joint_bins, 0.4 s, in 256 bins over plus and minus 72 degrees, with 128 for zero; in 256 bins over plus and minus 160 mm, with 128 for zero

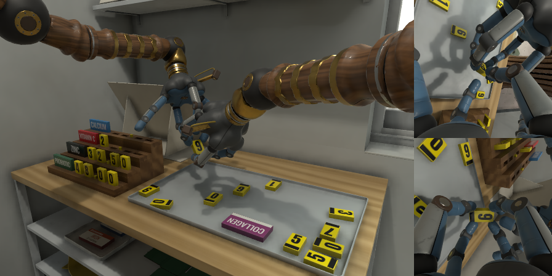R joints 74 49 -114 101 67 -31 15, 664 -122 133, 45 65 -61, 83 -4 56, 43, tips 0 -32 177, 31 -1 178, -2 31 178, -31 1 178. L joints -8 49 -26 40 54 -103 78, 687 -91 166, -48 -40 -78, -46 -65 61, 21, tips 0 20 179, 146 0 157, 0 -20 179, -146 0 157. Torso joints 541. Base. Camera -33 -386 377, 91 32 -28, 32 -95 -2

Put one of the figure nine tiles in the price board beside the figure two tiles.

128 128 128 128 128 128 128 37 128 128 128 128 128 128 128 128 128 128 128 128 126 128 129 124 128 132 127 27 128 128 128 128 128 128 128 128 128 128 128 128 128 128 128 128
